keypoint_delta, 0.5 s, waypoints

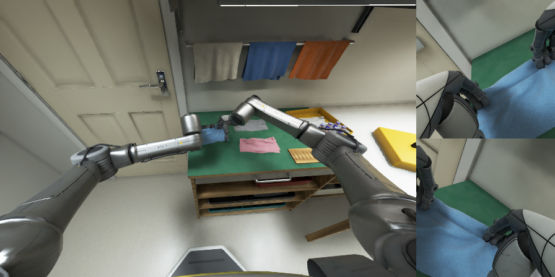R 80 549 584, -11 99 -1, -25 -2 97, 85, tips 10 -3 133, 25 98 136, 7 99 135, -11 98 132. L -63 548 541, 9 99 6, 28 3 -96, 65, tips 12 -9 134, 24 -88 135, 6 -91 135, -12 -91 131. Base. Head -4 45. Camera 565, 0 71 70, 100 0 0

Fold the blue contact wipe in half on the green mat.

R500501501489499541511501457t503529500i499483500m500484500r500488500 L500502501492499526507501474t502485499i500511500m500512500r500515500 B500500500
